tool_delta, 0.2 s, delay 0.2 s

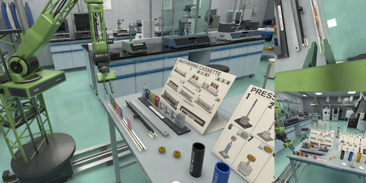R -179 431 967, 26 78 -57, -91 0 -42, 21. Base. Camera 519, -2 40 92, 100 4 0

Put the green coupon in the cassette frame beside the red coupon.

R483499524 B500500500
